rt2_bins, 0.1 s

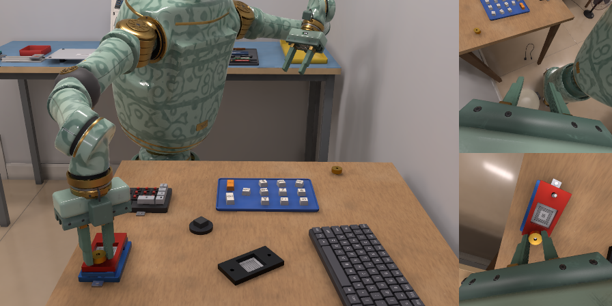R 478 -712 49, 0 -2 -100, 38 93 -2, 24. L 399 147 177, -7 -65 -76, -99 10 0, 47. Base. Camera 1041 -1162 531, -51 76 -40, 83 55 0

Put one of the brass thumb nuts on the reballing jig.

0 128 128 128 128 128 124 221 128 128 128 128 128 128 146 128 128 128
